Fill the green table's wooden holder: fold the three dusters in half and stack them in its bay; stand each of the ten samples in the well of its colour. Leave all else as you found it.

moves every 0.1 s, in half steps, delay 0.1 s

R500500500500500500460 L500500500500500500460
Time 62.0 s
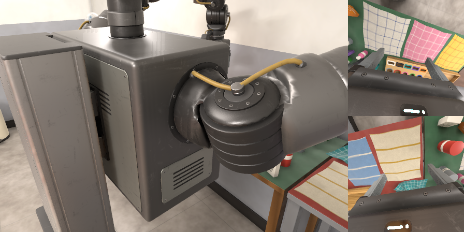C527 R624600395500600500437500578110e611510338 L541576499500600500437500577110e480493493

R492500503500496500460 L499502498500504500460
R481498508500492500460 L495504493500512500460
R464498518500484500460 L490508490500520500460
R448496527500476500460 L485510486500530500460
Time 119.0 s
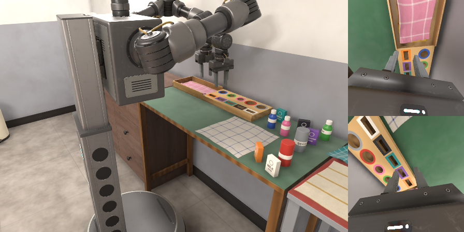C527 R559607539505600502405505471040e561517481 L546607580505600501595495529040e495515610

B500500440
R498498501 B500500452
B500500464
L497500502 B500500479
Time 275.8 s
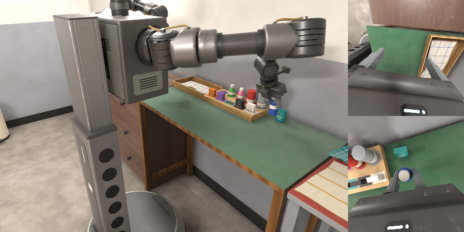C527 R608612494539588526556500417033e586531418 L481601610500600500588500547110e429508632

R467464558500498500500e504464564
R460484568
R453490575
R445494588500498500500
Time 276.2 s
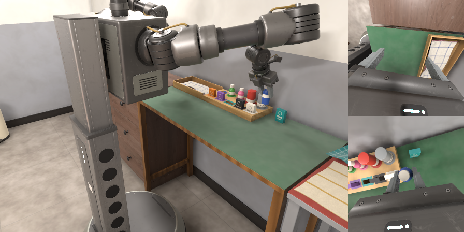C527 R601605506539588526556500417033e587524430 L481601610500600500588500547110e429508632

R441494596
R435494602498496501500e483482625
R433494606e476482625
R435494608e467486626
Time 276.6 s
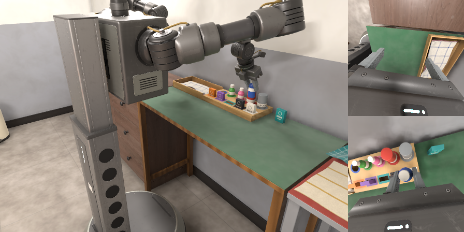C527 R590604525538589526558499418033e586521452 L481601610500600500588500547110e429508632

R436496607502498499500e458482621
R441498603502498499500e449474615
R445498603e446482607
R450498599e448496596
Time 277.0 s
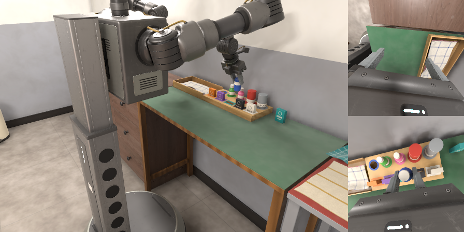C527 R578604546538588527559500419033e579517476 L481601610500600500588500547110e429508632

R458498596e448506586
R466502600
R473504603
R479506598
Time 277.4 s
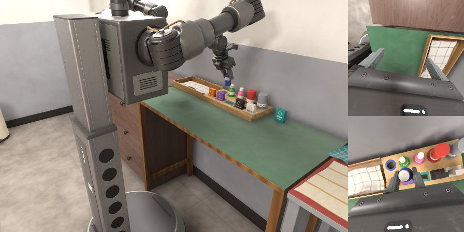C527 R570604565538588527559500419033e568518494 L481601610500600500588500547110e429508632

R487508588
R497520571
R506534553
R510546532
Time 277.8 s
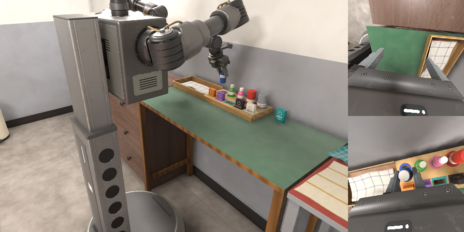C527 R568607581538589527559500419033e558523507 L481601610500600500588500547110e429508632

R508552519
R506550508
R502542503
R501530502
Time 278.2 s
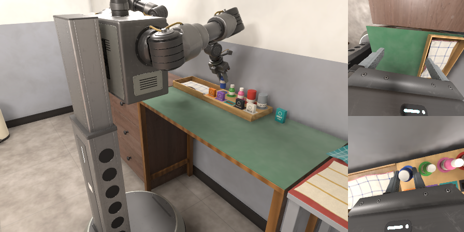C527 R570618585538588527559500419033e555532512 L481601610500600500588500547110e429508632

R500520500
R500512500
hold
hold
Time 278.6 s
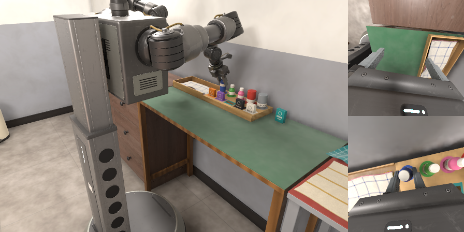C527 R570620585538588527559500419033e555534512 L481601610500600500588500547110e429508632

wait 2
R502502499
R503506498
R502508499
R499508498
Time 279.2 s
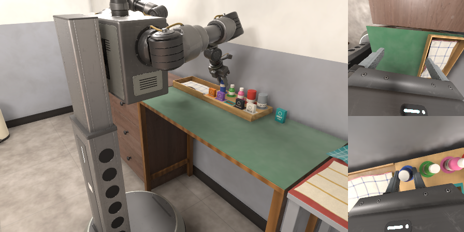C527 R570621585538588527559500419033e555534512 L481601610500600500588500547110e429508632

R499510498
R499512498
R500512500
R500512500
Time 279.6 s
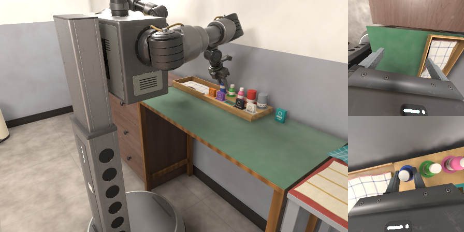C527 R570623585538588527559500419033e555536512 L481601610500600500588500547110e429508632

R500512500
R500510500
R500510500
R500510500
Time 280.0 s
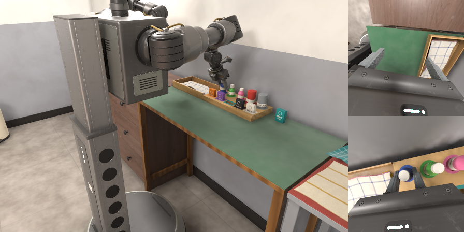C527 R570626585538588527559500419033e555538512 L481601610500600500588500547110e429508632

R500512500
R500512500
R500514497
R499510498
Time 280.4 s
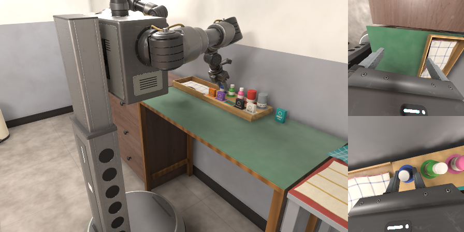C527 R570628585538588528559500419033e555540513 L481601610500600500588500547110e429508632

R500500500
hold
R500500500
hold
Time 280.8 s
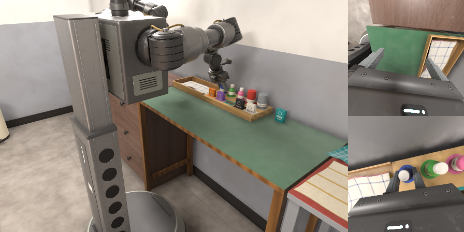C527 R570628585538588527559500419033e555540513 L481601610500600500588500547110e429508632

hold
hold
R500500497500500500509
hold
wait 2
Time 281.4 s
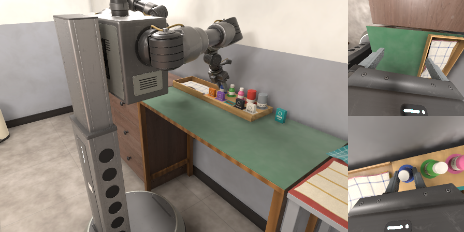C527 R570628585538588528559500419041e555539512 L481601610500600500588500547110e429508632

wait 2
R496486498
R491472494
R483456490
R478448486
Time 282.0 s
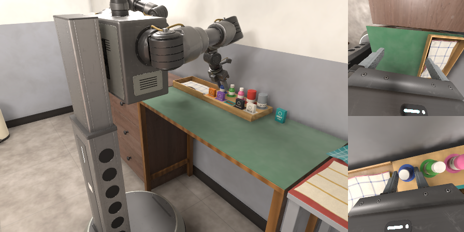C527 R569626585538588527559500419042e555538512 L481601610500600500588500547110e429508632

R477444485
R478448483500500500520
R480456485
R484462482
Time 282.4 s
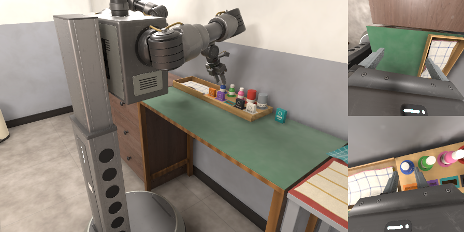C527 R565616582538588528559500419042e557530510 L481601610500600500588500547110e429508632

R496468463
R511472440
R531476416
R547480400
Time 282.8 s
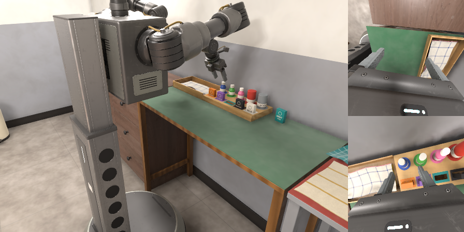C527 R564609575538588528559500419062e560525505 L481601610500600500588500547110e429508632

R557488401e562476414
R560494405
R564498410498502501500
R565500409498504501500
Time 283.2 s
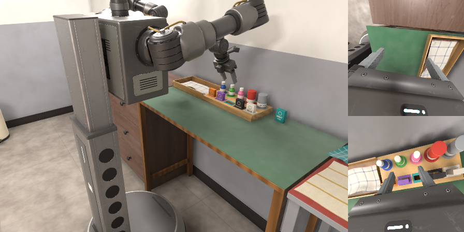C527 R574606557538588528559500419062e572520489 L481601610500600500588500547110e429508632

R569502407498506501500
R571502403500506500500
R571500403500506500500
R570500406e527496397
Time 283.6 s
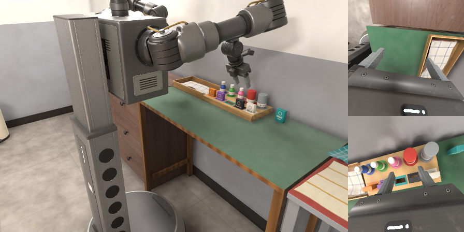C527 R588607536539588526556500417062e583521464 L481601610500600500588500547110e429508632

R568500410500504500500e521498399
R565500412500504500500
R561502417500504500500
R559506424
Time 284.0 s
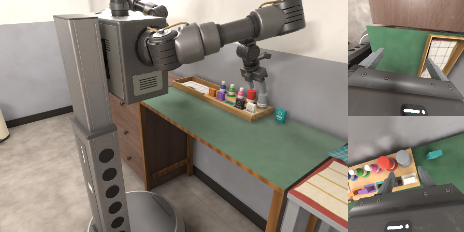C527 R600606521539588525554500416062e586521449 L481601610500600500588500547110e429508632

R559516428
R557526435
R551536451
R544542469
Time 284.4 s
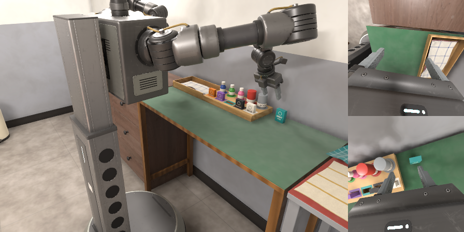C527 R611609506540588525553500415062e587525433 L481601610500600500588500547110e429508632

R536548489
R530550504
R524550513e505522524
R520546515e504520527
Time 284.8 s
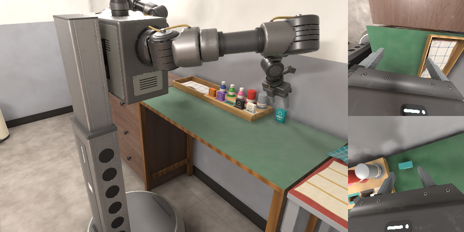C527 R619618503540588525553500415062e588532429 L481601610500600500588500547110e429508632

R519540513e503522522
R517538510
R513530508
R509522506
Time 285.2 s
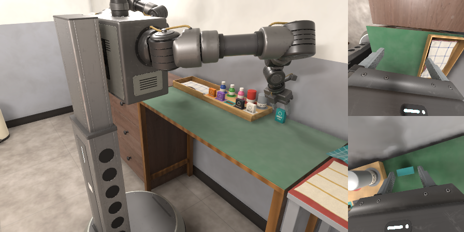C527 R622627505540588525553500415062e589536434 L481601610500600500588500547110e429509632

hold
R501504502
hold
hold
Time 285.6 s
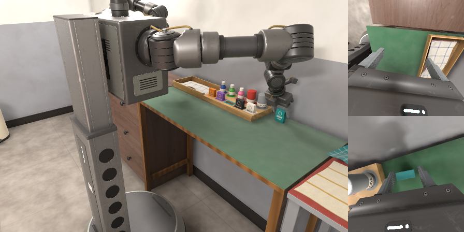C527 R624630506540588525553500415062e589538435 L481601610500600500588500547110e429508632

hold
R500500500500500500497
hold
R499498498500500500497
hold
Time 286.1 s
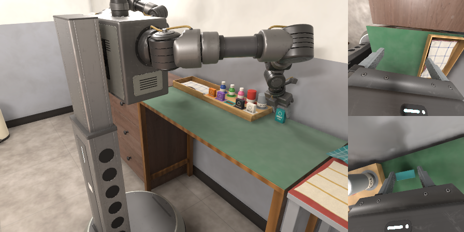C527 R624630506540588525553500415056e589538435 L481601610500600500588500547110e429509632

R500498500500500500497
R500500500
R500500500500500500497
hold
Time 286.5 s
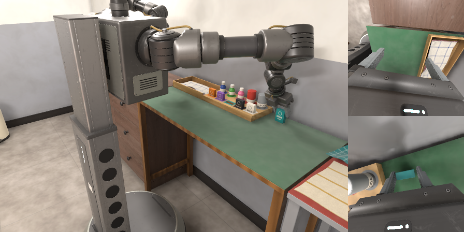C527 R624630506540588525553500415050e589538435 L481601610500600500588500547110e429509632

R500500500500500500497
hold
R500500500500500500497
hold
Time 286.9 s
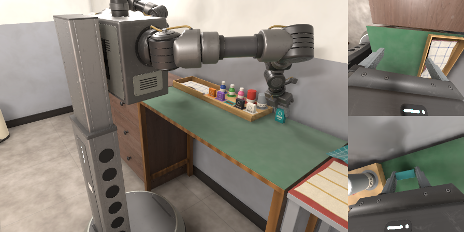C527 R624630506540588525553500415044e589538435 L481601610500600500588500547110e429509632

R500500500500500500497
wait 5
R499490498
R497478500
R497462500
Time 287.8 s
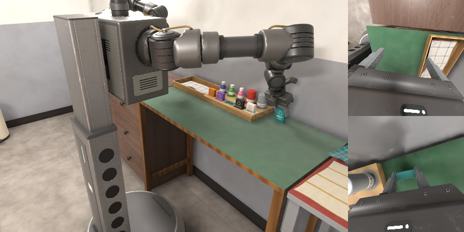C527 R624629506540588525553500415044e589538435 L481601610500600500588500547110e429509632

R494452499
R487442495
R475438493
R457436494
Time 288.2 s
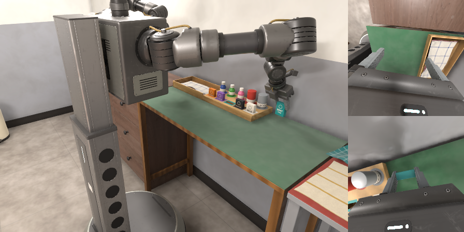C527 R622619506540588525553500415044e589533433 L481601610500600500588500547110e429509632

R440438496500498500500
R436450506
R437466518498498501500e496466525
R436482538498496501500e497472551
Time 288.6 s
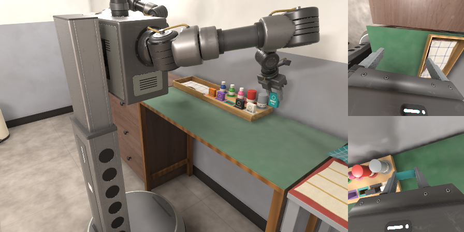C527 R611609506540588526554500416044e587526430 L481601610500600500588500547110e429509632

R430490557e498478573
R425494573500496500500e495482592
R419494582500496500500
R418496588500494500500
